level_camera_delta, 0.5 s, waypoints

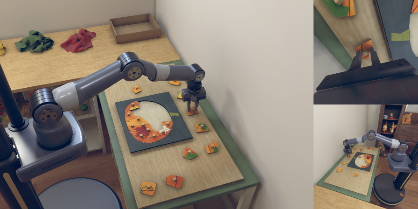R 177 1078 1152, 0 100 0, -99 0 -16, 27. Base. Camera 1915, 0 67 74, 100 0 0

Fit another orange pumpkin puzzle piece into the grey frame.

R500501499500500500473 B500500500
